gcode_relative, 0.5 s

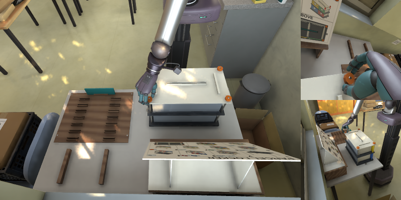R 528 -180 253, -1 0 -100, 80 -59 0, 32, tips 15 23 124, 23 70 125, 6 70 126, -10 40 66, -21 39 60. Base. Camera 999 -123 917, -57 -6 -82, -3 100 -6

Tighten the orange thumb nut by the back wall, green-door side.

G91 G1 X-0.7 Y-1.5 Z-0.2 A-0.1 B-0.2 C-0.2 S30.3
M100 (thumb) -0.2 3.3 -0.1
M100 (index) 0.0 -1.5 0.0
M100 (middle) 0.0 -2.5 -0.8
